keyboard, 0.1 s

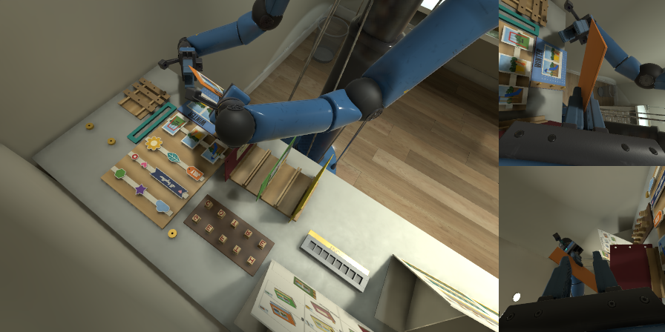R -140 596 600, 15 -28 -95, -1 96 -28, 36. L -20 522 468, -11 56 82, 56 -64 52, 6. Base. Camera 788, 7 89 46, 100 -8 0

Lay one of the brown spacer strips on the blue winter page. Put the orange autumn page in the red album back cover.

L> a3 f9 w3 i4 q2 l7 x6
